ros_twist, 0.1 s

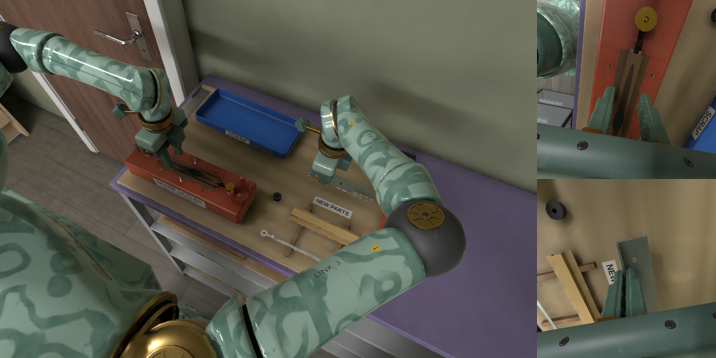R 541 -265 73, -1 0 -100, 100 -2 -1, 2. L 410 76 111, 0 1 -100, 100 -1 0, 29. Base. Camera 101 -322 739, 48 23 -85, 44 -90 1

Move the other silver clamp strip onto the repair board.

right_twist: {linear: {x: 0.009, y: -0.025, z: -0.130}, angular: {x: 0.00, y: 0.00, z: 0.00}}
right_gripper: {position: 0.000}
left_twist: {linear: {x: 0.000, y: 0.000, z: 0.000}, angular: {x: 0.00, y: 0.00, z: 0.00}}
left_gripper: {position: 0.029}
cmd_vel: {linear: {x: 0.000, y: 0.000}, angular: {z: 0.00}}
